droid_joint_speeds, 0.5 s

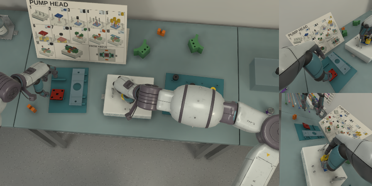R joints 140 31 -97 114 75 -55 46, 680 111 102, 1 4 -100, 70 71 4, 18, tips 21 31 153, 22 85 155, 8 54 92. L joints -14 99 61 110 100 -60 18, 683 413 160, -5 -20 -98, -97 24 0, 43, tips 21 -15 153, 21 -101 154, 8 -55 93. Torso joints 292. Base. Camera 250 21 1437, 32 2 -95, 8 -100 1

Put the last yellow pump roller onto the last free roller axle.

[0.14, 0.05, 0.06, -0.01, 0.16, -0.11, 0.01, 0.84, 0.000, 0.000, 0.000, 0.000, 0.000, 0.000, 0.000, 0.000, 0.000, 0.00, 0.00, 0.00, 0.00, 0.00, 0.00, 0.00, 0.64, 0.000, 0.000, 0.000, 0.000, 0.000, 0.000, 0.000, 0.000, 0.000, -0.001, 0.000, 0.000, 0.000]
